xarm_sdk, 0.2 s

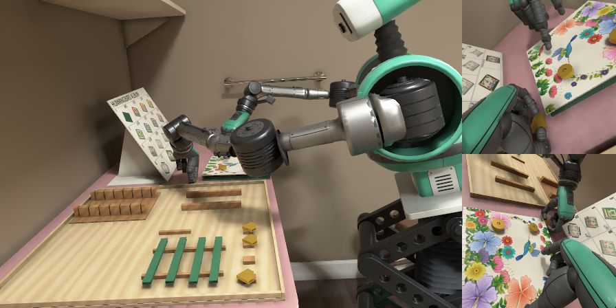R 564 -248 48, -1 -1 -100, 50 86 -1, 72, tips 15 -12 123, 16 106 124, 6 43 75, -10 40 67, -22 39 60. L 658 -70 -4, 1 -1 -100, -26 97 -1, 12, tips 17 -27 107, 18 -65 108, 6 -44 67, -10 -41 60, -21 -40 54. Base. Camera 181 981 385, 31 -92 -26, -95 -30 -7
right.set_servo_cartesian([563.8, -247.8, 47.8, -179.2, -0.2, 149.8])
right.set_gripper_position(634)
right.move_thumb(14.7, -12.0, 122.9)
right.move_index(15.5, 105.8, 123.7)
right.move_middle(6.2, 43.5, 74.6)
right.move_ring(-9.8, 40.0, 66.5)
right.move_little(-21.6, 39.0, 60.1)
left.set_servo_cartesian([657.5, -70.1, -3.6, -179.3, 0.4, -164.9])
left.set_gripper_position(104)
left.move_thumb(17.1, -27.4, 106.6)
left.move_index(17.9, -64.9, 107.6)
left.move_middle(6.1, -43.5, 67.0)
left.move_ring(-10.0, -40.5, 59.6)
left.move_little(-21.2, -39.9, 53.9)
base.move(0.0, 0.0, 0.0)

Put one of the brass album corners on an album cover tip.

right.set_servo_cartesian([563.9, -247.8, 47.7, -179.2, -0.2, 149.8])
right.set_gripper_position(635)
right.move_thumb(14.7, -11.6, 123.3)
right.move_index(15.7, 105.7, 124.1)
right.move_middle(6.1, 43.0, 75.2)
right.move_ring(-9.9, 40.2, 67.2)
right.move_little(-21.3, 39.1, 60.2)
left.set_servo_cartesian([657.3, -70.6, 5.3, -179.2, 0.4, -164.9])
left.set_gripper_position(0)
left.move_thumb(17.1, -30.1, 105.2)
left.move_index(18.1, -60.3, 106.3)
left.move_middle(6.1, -43.5, 65.4)
left.move_ring(-10.1, -41.2, 57.8)
left.move_little(-21.2, -40.7, 52.3)
